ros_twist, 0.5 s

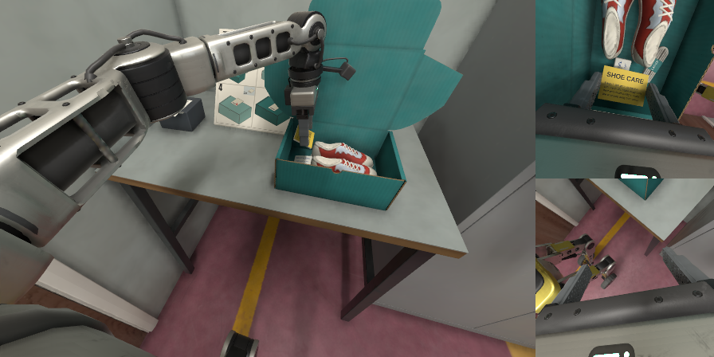R 268 -288 1052, 31 44 -84, 82 -58 0, 110. L 576 62 929, 0 -15 -99, -100 -4 0, 69. Base. Head 17 45. Camera 118 24 1214, 68 21 -71, 29 -96 0

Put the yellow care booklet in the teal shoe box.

right_twist: {linear: {x: 0.000, y: 0.000, z: 0.000}, angular: {x: 0.00, y: 0.00, z: 0.00}}
right_gripper: {position: 0.110}
left_twist: {linear: {x: 0.000, y: 0.000, z: -0.129}, angular: {x: 0.00, y: 0.00, z: 0.00}}
left_gripper: {position: 0.079}
cmd_vel: {linear: {x: 0.000, y: 0.000}, angular: {z: 0.000}}
head: {pan: 0.00, tilt: 0.00}
